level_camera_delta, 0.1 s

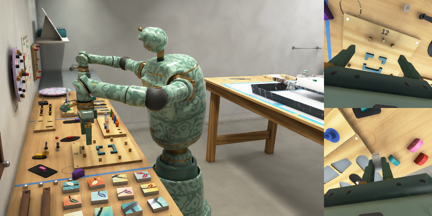R -514 465 1977, -2 100 1, -1 -1 100, 18. L -298 469 1148, 0 100 -1, -40 0 92, 110. Base. Camera 557, 1 28 96, 100 -3 0

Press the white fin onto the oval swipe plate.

R547497463499486499482 L500500500 B500500500
